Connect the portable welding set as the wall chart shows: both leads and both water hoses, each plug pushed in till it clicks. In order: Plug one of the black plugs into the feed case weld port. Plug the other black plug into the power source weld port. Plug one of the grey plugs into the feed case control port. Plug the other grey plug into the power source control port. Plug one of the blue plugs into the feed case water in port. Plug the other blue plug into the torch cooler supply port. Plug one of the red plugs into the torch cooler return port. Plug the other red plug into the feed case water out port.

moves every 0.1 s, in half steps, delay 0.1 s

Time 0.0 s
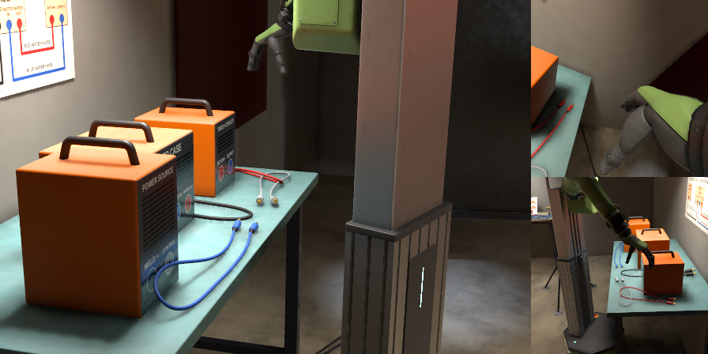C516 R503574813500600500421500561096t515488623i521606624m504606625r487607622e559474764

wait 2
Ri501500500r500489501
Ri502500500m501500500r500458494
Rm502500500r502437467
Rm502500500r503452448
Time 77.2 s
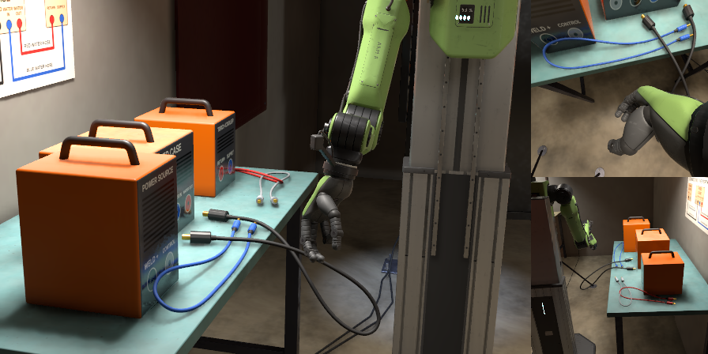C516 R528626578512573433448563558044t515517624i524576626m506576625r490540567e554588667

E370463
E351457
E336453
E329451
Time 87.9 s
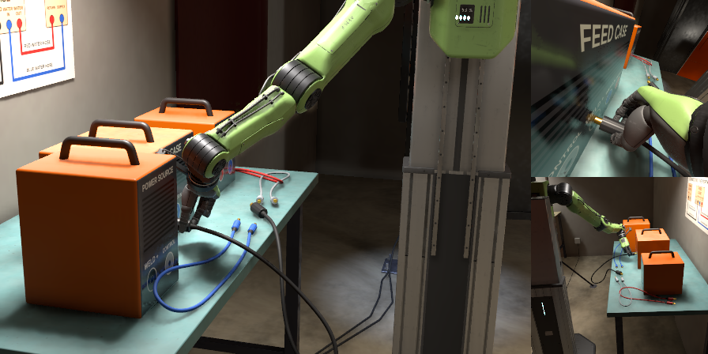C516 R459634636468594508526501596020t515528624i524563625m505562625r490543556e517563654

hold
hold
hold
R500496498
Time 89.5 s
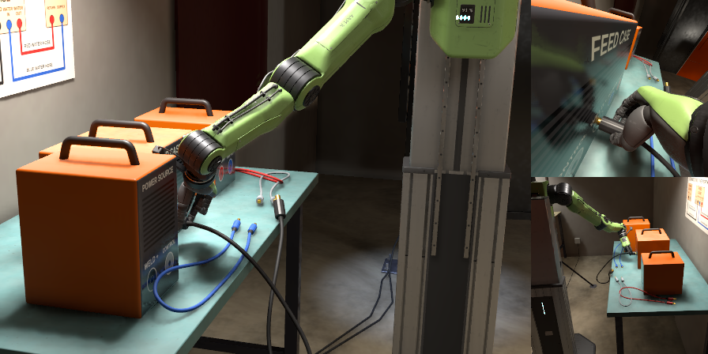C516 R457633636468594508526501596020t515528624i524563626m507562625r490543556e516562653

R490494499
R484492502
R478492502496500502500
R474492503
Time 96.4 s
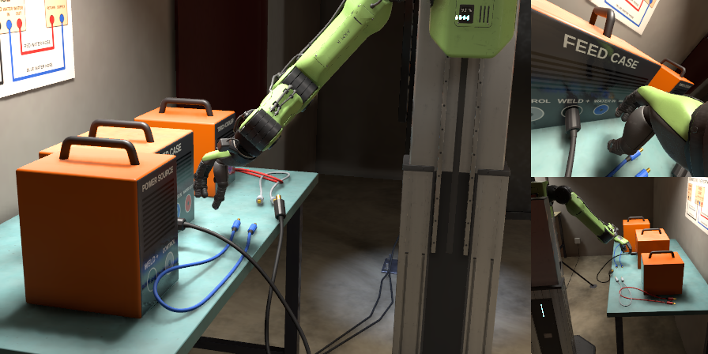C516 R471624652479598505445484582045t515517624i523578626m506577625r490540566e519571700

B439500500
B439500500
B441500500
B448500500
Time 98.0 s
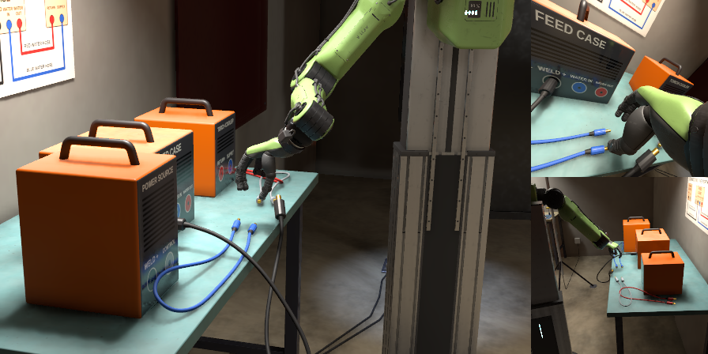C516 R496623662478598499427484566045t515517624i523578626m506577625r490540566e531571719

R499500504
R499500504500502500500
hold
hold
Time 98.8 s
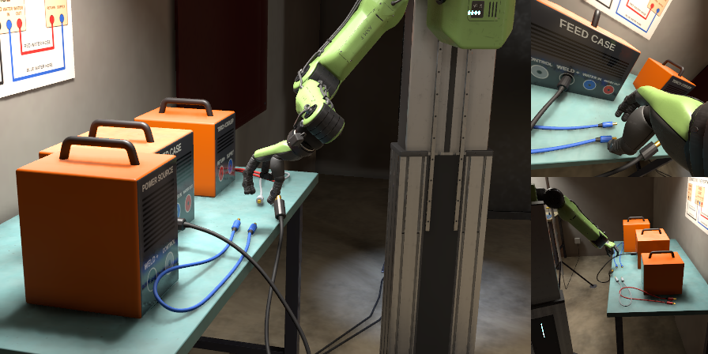C516 R499623658478598499425484564045t515517624i523578626m506577625r490540566e532571715

R513504555528464492500
R518502564532460491500
R521500570536456492500
R521498570536456492500
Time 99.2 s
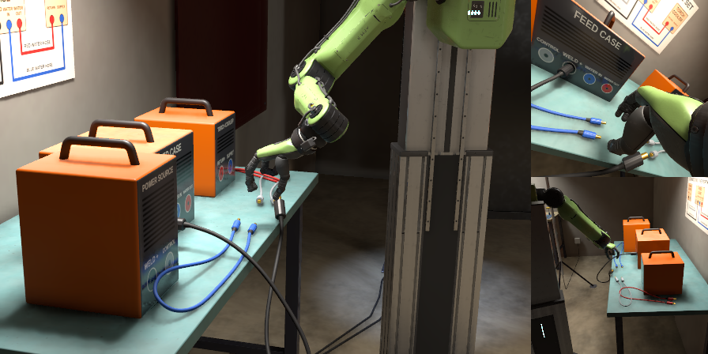C516 R501624669481598512412478542045t515517624i523578626m506577625r490540566e529570725

R525496571536458492500
R527496571536460490500
R529502572539462486500
R525510567541468485500
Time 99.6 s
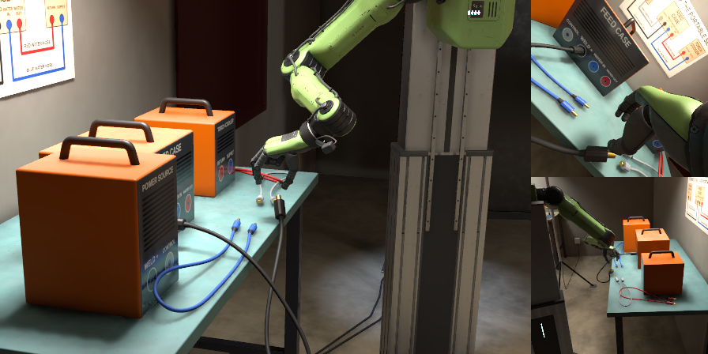C516 R506623685481593531403478506045t515517624i523578626m506577625r490540566e525564738

R520526548535482484500
R514538525525498486500
R507530509513504492500
R504512501505502497500
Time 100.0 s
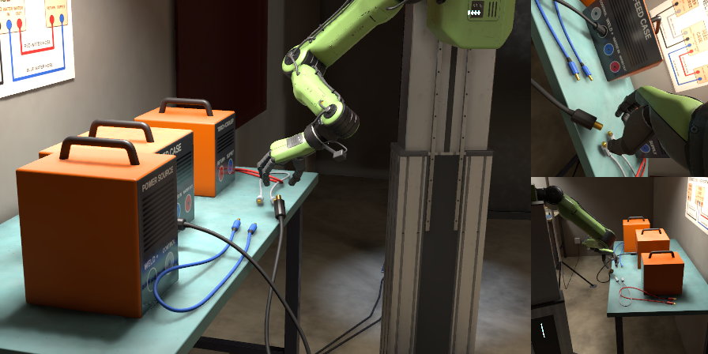C516 R511628696485585550401490488045t515517624i523578626m506577625r490540566e527564743

R502502500
hold
R500500498
R496508487500502498500
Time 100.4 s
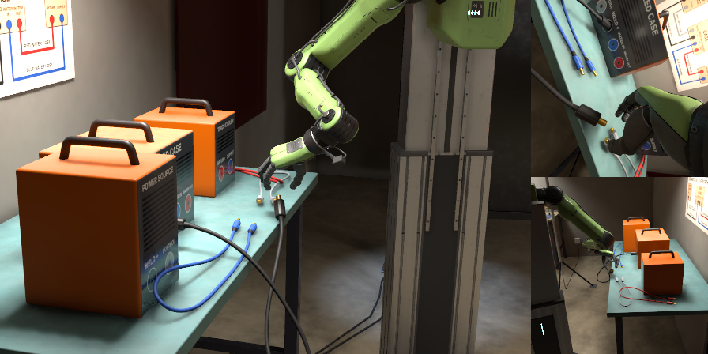C516 R511629696487584552401492488045t515517624i523578626m506577625r490540566e528566743

R494518475501506496500
R493526466501508494500
R496532463501508492500
R498538465502508490500
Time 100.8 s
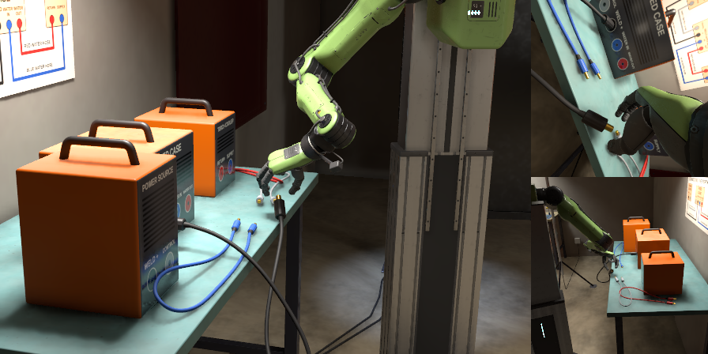C516 R510633691492584553400495492045t515517624i523578626m506577625r490540566e532571736

R499540467500506490500
R501534480499504492500
R502526490497502495500
R501514496
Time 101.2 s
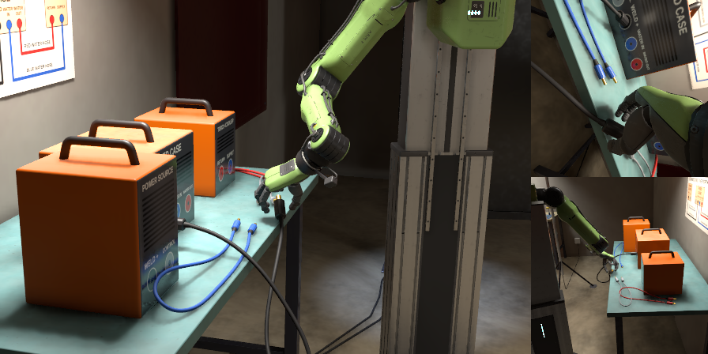C516 R510640686499584554400501496045t515517624i523578626m506577625r490540566e535574731

hold
R500500500500500500500
hold
Rt500505500i500495500m500495500
Rt500506500i500494500
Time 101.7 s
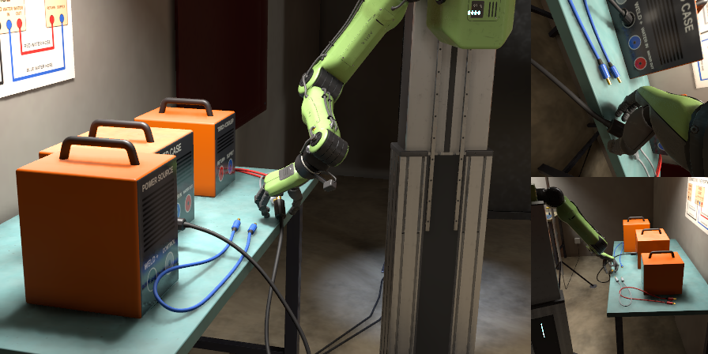C516 R510642685500585553400502497045t515517624i523577626m506577625r490540566e536575730

Ri500494500m500495500
Rt500504500i500494500m500495500
Rt500504500i500494500m500495500
Rt500504500i500494500m500495500
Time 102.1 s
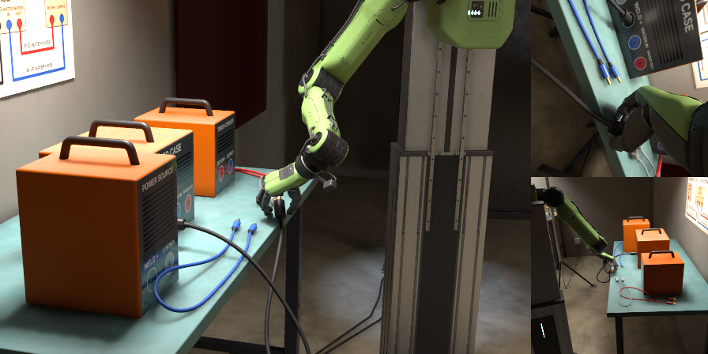C516 R510642685500585553400502497029t515524624i523568626m506569626r490540566e536575730

Rt500504500i500494500m500495500
Rt500504500i500494500m500495500
Rt500501500i500498500m500499500
Rt501515496i499492497m500494497r500500499
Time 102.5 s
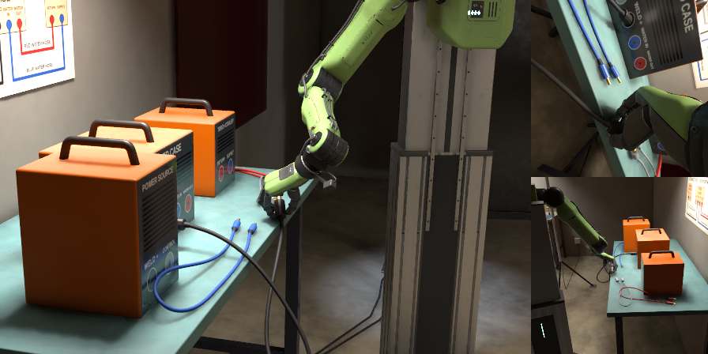C516 R510642685500585553400502497024t515525625i524564626m506565626r490540566e536575730

Rt503530489i498486494m500487494r500500497
Rt504539482i497480492m499482491
Rt504538483r500500497
Ri497479492m499482491r500500497
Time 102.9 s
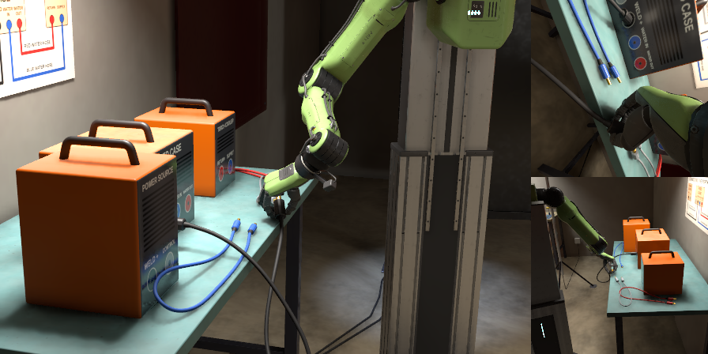C516 R510642685500585553400502497020t515528624i524563625m506564625r490540563e536575730

hold
Rr500501497
hold
hold
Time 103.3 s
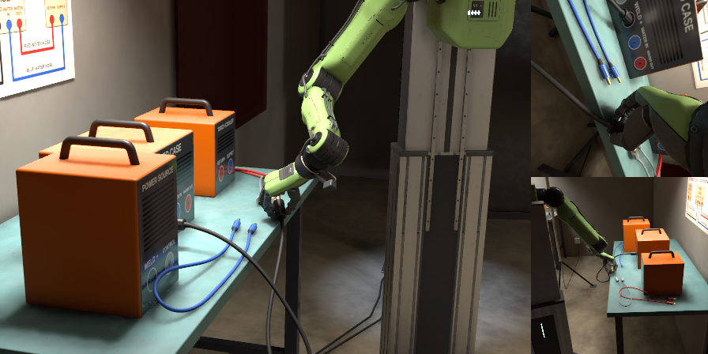C516 R510642685500585553400502497020t515528624i525562625m508564625r490541559e536575730

Rt505538482r500501498
hold
R500500498
Rt506538483r500501499
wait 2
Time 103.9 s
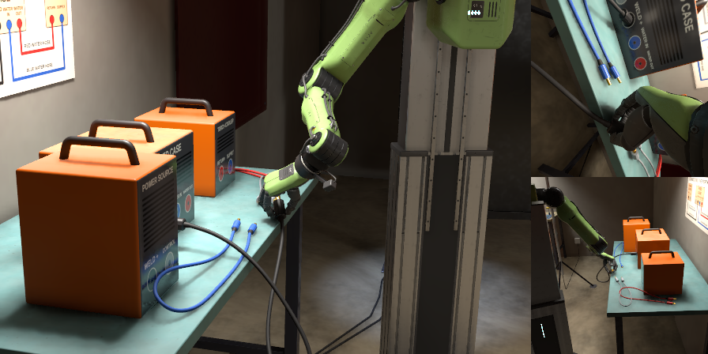C516 R510642685500585553400502497020t515528624i526562625m508564625r490542557e536575730

R488482502501498504500
R471466503500494510500
R448458506493490515500
R432462505488484520500
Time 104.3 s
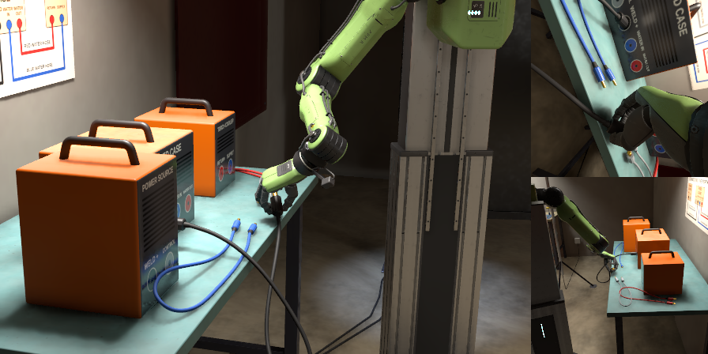C516 R507639685496584553400499495020t516528624i526562625m508564625r490543556e534573731

R425468502483480519500
R427474498481476517500t508538482m497481491
R437480491480472511500
R448484485479470507500
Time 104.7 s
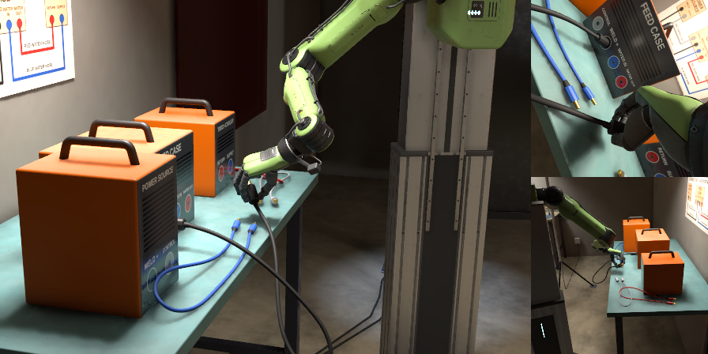C516 R492632685478588542403485482020t513528624i526561625m508565625r490543556e523562737

R459490481480468501500t510539482
R467494476480468497500
R478502472483468491500
R483506467486470488500
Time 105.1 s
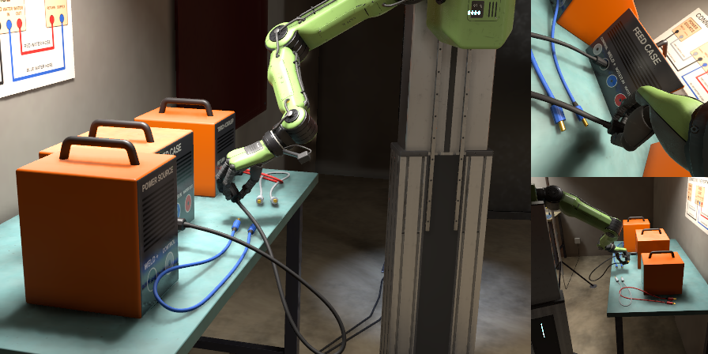C516 R482630680470593522410479463020t514528624i525561625m506564625r490543556e514548740

R486510465486470486500
R488512464487470484500
R488512464487472482500
R484512463487474482500
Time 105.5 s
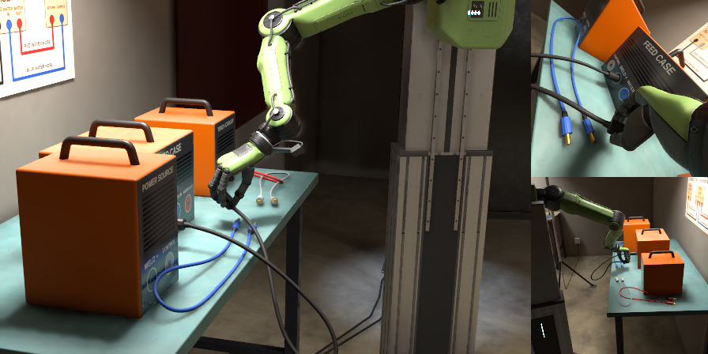C516 R479633672476597506418484445020t516528624i525562625m506563625r490543556e510540739

R480508462487474484500
R478506462484474485500t507539481i495479491m500483492
R474504463484476487500
R473504467484478489500
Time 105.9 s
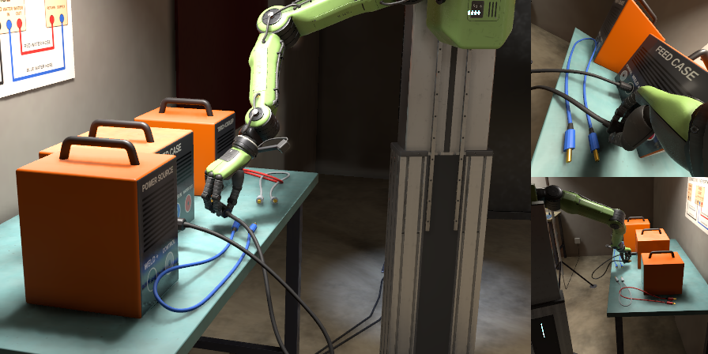C516 R476635665488599493428487431020t517527624i525562626m506563624r490543556e509539737

R476502474485484493500
R483504481488488496500
R491502490
R497500495t503538482m498485493
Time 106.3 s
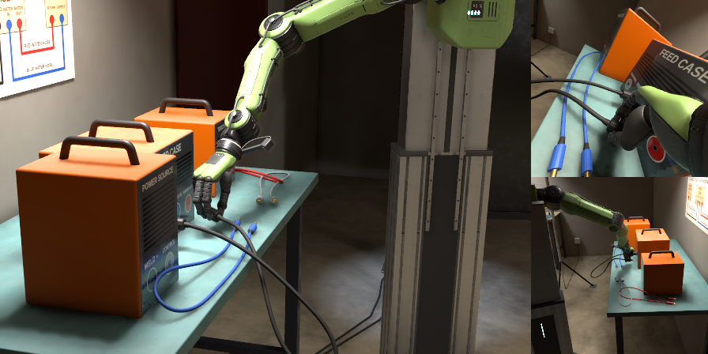C516 R471636659496598482438484424020t520528624i524563626m508562624r490543556e511544736

R498500498498500500500
hold
Rt502538482
hold
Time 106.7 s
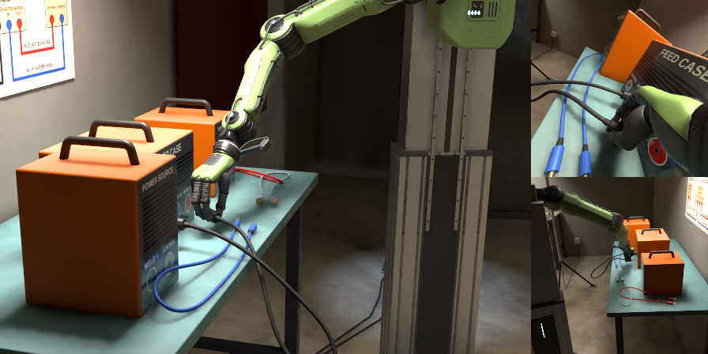C516 R471636659496598481438483424020t520528624i524563626m507562624r490543556e511545736

hold
hold
Rt501538482
hold
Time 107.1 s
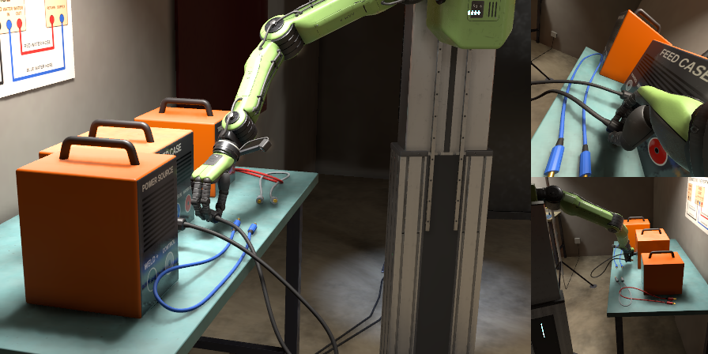C516 R471636659496598481438483424020t519528624i524563626m507562624r490543556e511545736

hold
hold
hold
hold
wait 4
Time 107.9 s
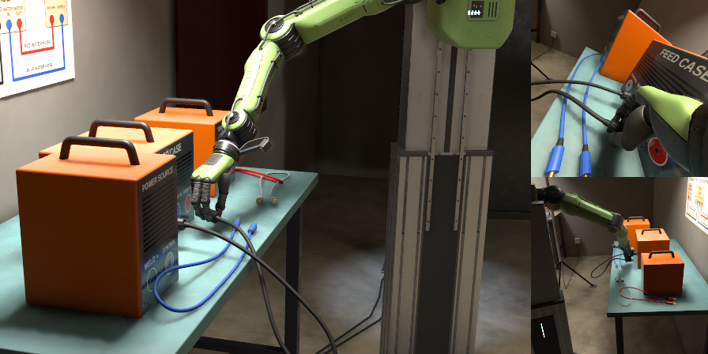C516 R471636659496598481438483424020t518528624i523563626m507563625r490543556e511545736

Rt501538482
hold
hold
hold
hold
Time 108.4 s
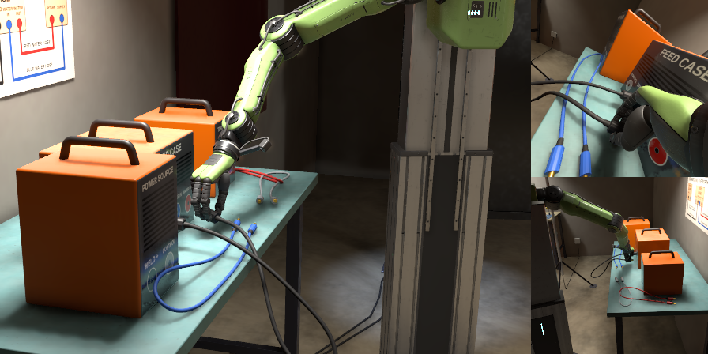C516 R471636659496598481438483424020t516528624i523563626m507564625r490543556e511545736

hold
hold
hold
hold
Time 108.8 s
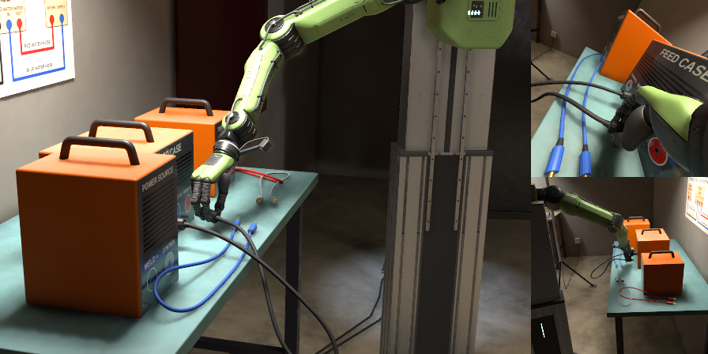C516 R471636659496598481438483424020t515528624i524563626m507564625r490543556e511545736

hold
hold
hold
hold
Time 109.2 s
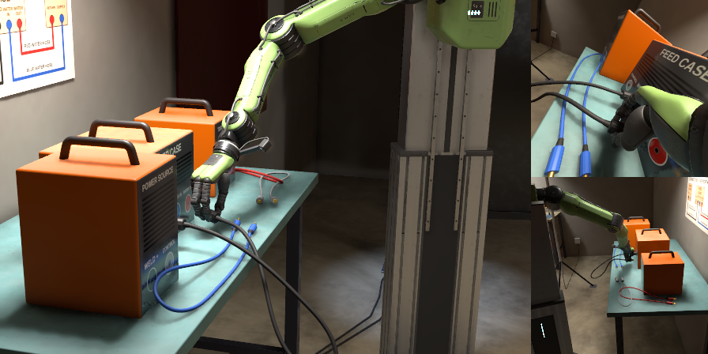C516 R471636659496598481438483424020t515528624i524563626m507564625r490543556e511545736

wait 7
R495502495496496499500
R489506492492494499500
R486512489490494500500
R486518488489494502500
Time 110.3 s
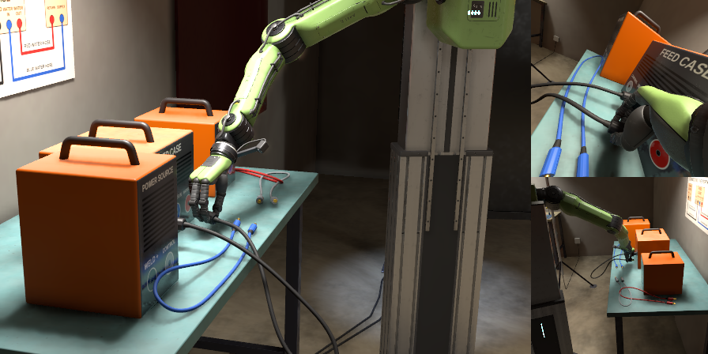C516 R469637657497597477440480422020t515529624i524563626m507564625r490543556e513549735

R492524488489496502500
R498526489491498503500
R501522492
R503516494498500502500
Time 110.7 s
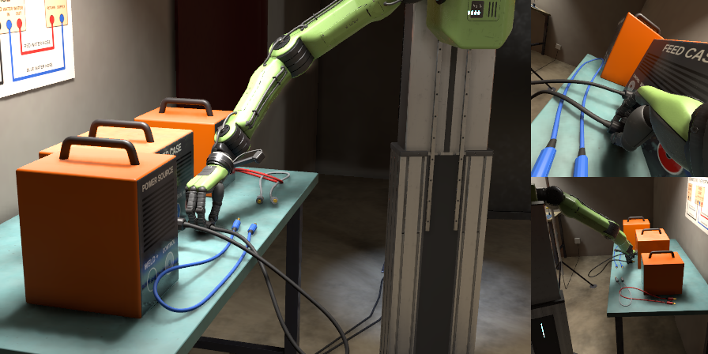C516 R468642655496596472442475422020t515529624i524563626m507564625r490543556e517555732

hold
R500502498
Rt505537483m498482493
hold
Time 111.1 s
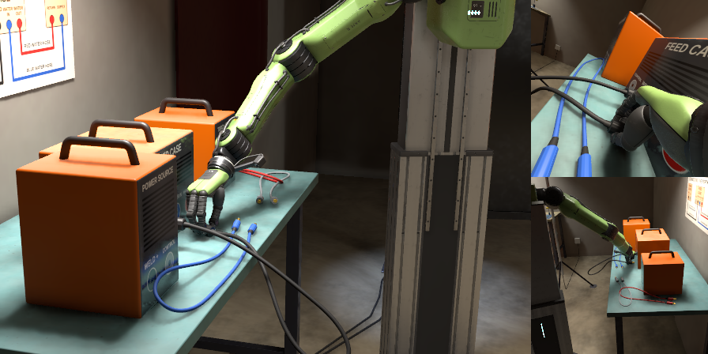C516 R468643655495596471442474423020t514529624i524563626m507564625r490543556e519558731

R500500498500500500500t505533486i497480492m499484493
Rt502516495i499491497m500493497
Rt500499500i500501500m501500500
Rt500498500i500502500m500502500
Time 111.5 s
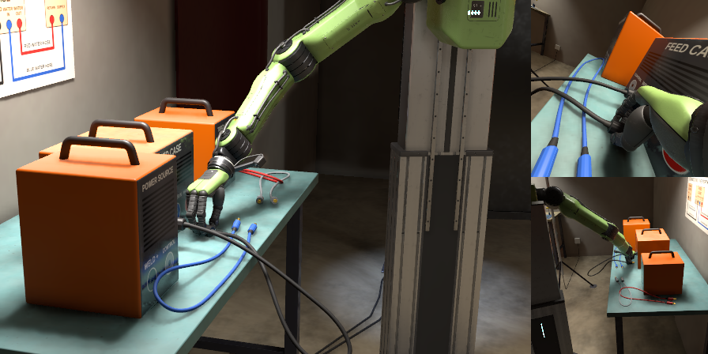C516 R468643655495596471442474423021t515528624i524564626m507565625r490543556e519558731

Rt500497500i500502500m500502500
Rt500496500i500503500m500503500
Rt500491500i500509499m500509499r500499503
Rt501490500r500498506
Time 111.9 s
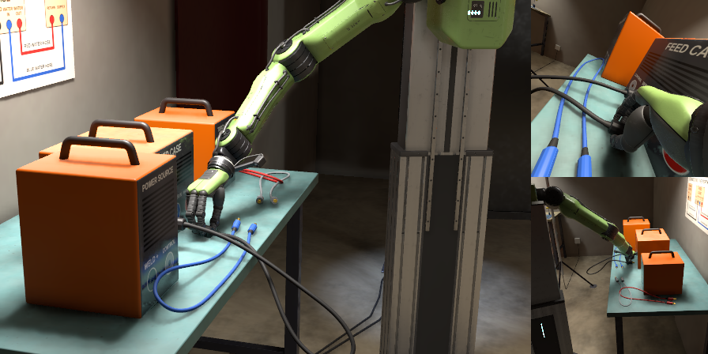C516 R468643654495596471442474423028t514526624i524568626m507569626r490543556e519558731

Rt501490501i500505500m500504500r500498506
Rt501492501r500499505
Rt501493501r500500504
R500504502t501493501r500500503
